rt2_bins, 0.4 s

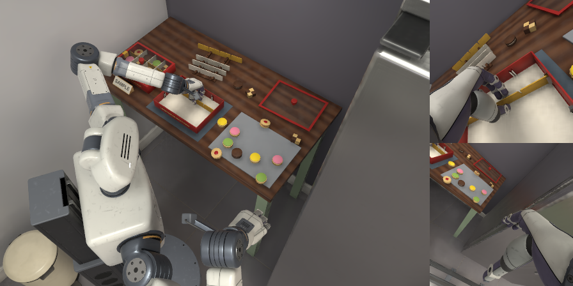R 320 -230 336, 0 0 -100, 82 57 0, 96, tips 15 -12 123, 21 106 124, 4 106 125, -13 107 122, -28 104 102. L 413 489 36, 5 2 -100, -82 -57 -5, 16, tips 15 -32 125, 24 -63 126, 6 -62 125, -10 -40 63, -22 -39 56. Base. Camera 166 -507 1238, 17 52 -83, 94 -33 -1

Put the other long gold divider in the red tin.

0 128 128 128 128 128 128 0 128 128 128 128 128 128 128 128 128 128 128 128 128 128 128 135 136 152 128 128 128 213 128 128 128 128 128 128 128 128 128 128 128 129 129 128 129 128 128 128
